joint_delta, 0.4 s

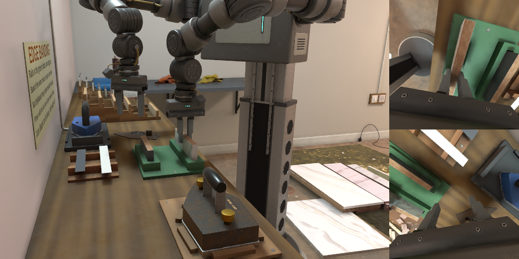R joints 100 31 -119 118 -65 -3 -22, 451 -225 131, 0 0 -100, 26 -97 0, 68. L joints 91 -8 -118 97 -61 -3 69, 413 -24 69, 0 0 -100, 81 -58 0, 16. Torso joints 767. Camera 1180 590 367, -77 -58 -26, -60 80 1

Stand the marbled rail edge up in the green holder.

L484497490485507490489484
